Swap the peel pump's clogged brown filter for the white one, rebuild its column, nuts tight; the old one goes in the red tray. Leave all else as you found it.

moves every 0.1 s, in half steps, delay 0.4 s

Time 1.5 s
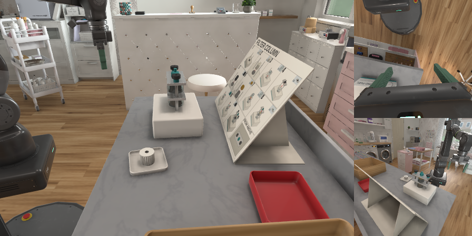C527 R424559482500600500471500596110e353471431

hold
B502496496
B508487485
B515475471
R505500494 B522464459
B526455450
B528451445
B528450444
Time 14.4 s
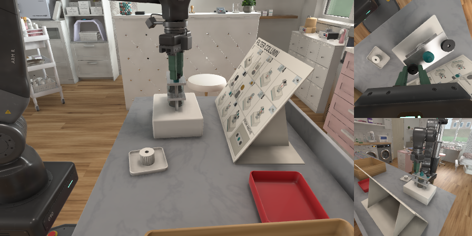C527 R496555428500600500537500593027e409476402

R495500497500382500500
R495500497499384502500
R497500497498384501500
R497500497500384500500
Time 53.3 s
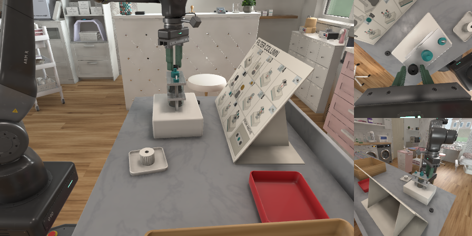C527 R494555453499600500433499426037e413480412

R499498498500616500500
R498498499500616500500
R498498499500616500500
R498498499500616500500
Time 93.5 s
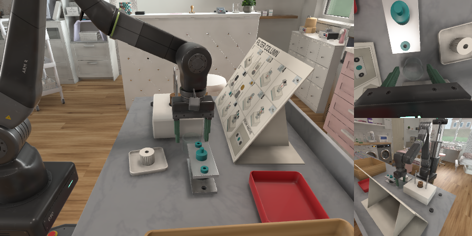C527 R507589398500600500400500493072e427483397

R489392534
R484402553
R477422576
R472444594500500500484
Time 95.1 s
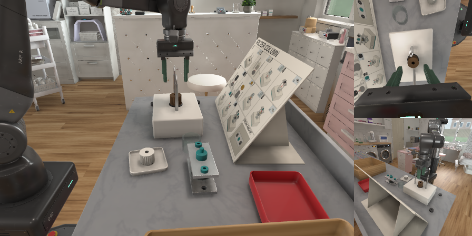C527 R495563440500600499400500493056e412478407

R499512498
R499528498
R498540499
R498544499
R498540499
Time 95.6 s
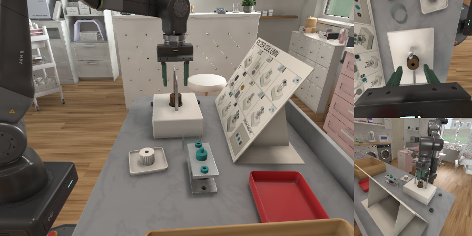C527 R495565440500600500400500493056e413479407

R498530499
R499514498
hold
hold
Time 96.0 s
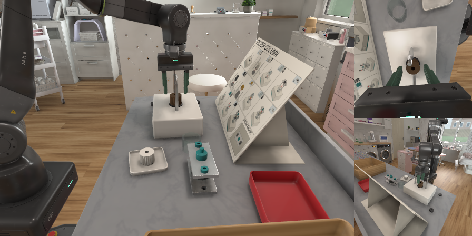C527 R495574440500600500400500493056e415480409

R498498499500500500472
hold
hold
hold
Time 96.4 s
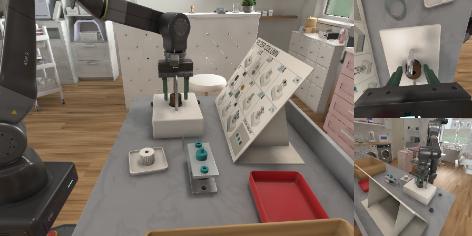C527 R495578440500600500400500493056e417480410

hold
hold
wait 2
R498474499
R498446499
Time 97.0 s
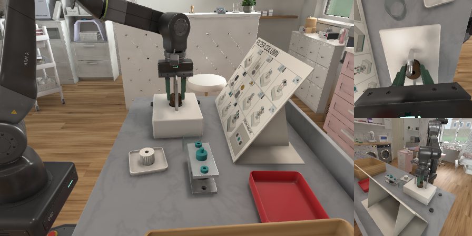C527 R495578440500600500400500493037e417480410

R498414499
R499392498
R502384491
R507392483
R516422470
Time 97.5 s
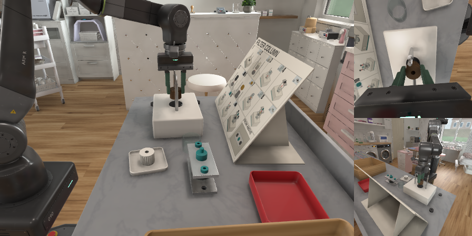C527 R495570440500600500400500493037e415479408

R525454457
R537482437
R548500417
R555510404
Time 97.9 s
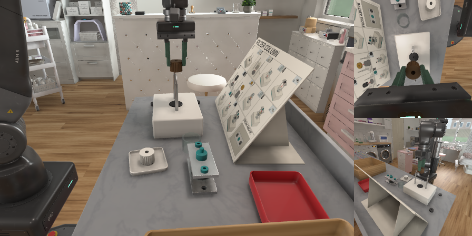C527 R497546438500600500400500493037e411477405

R560516399
R561522396
R559530397
R558534399
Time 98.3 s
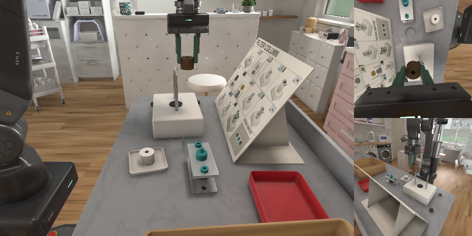C527 R506543422500600500400500493037e415478402

R558536401
R558540401
R558540401
R558540401
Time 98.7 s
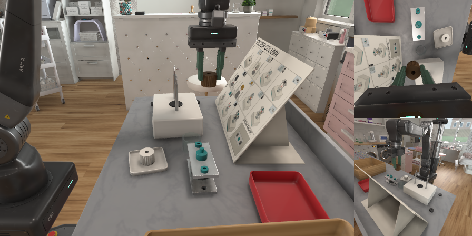C527 R520549400499600500400499493037e426482397

R556540402
R556542402
R557544404
R555548406
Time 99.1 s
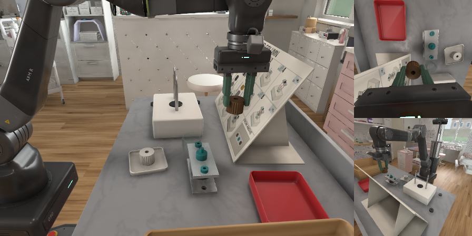C527 R533558378499600500400499493037e440490390

R550548414
R534544440
R519536465
R506518486
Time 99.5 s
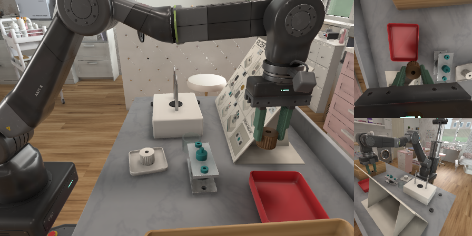C527 R546568356500600500400500493037e455502381

hold
hold
hold
hold
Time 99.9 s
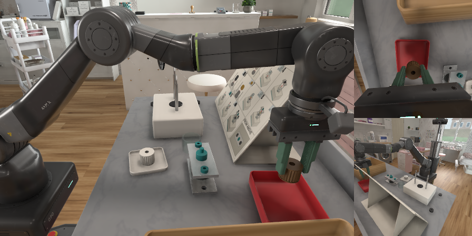C527 R554577344500600500400500493037e465515373

R499498502
R499498504
hold
hold
hold
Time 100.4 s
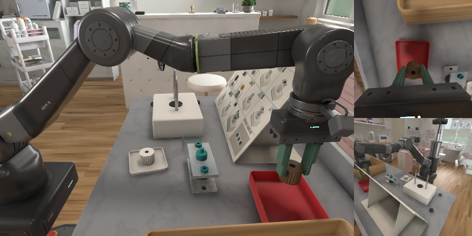C527 R554577344500600500400500493037e465515373

R498520501
R498546501
R498566501
R498570501
R496558501
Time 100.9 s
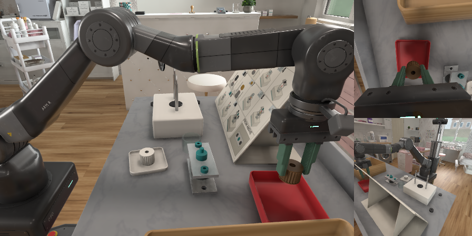C527 R554577344500600500400500493037e465515373

R496538501
R498518501
hold
hold
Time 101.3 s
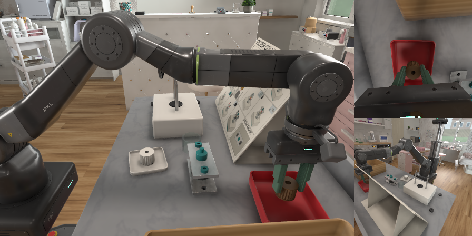C527 R554590344500600500400500493037e467517373

hold
hold
R498500501500500500515
hold
hold
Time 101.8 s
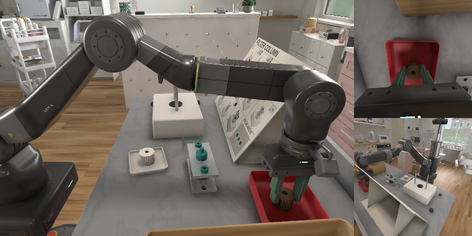C527 R554596344500600500400500493037e467518373

hold
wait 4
R495474504
R487446506
R469420515
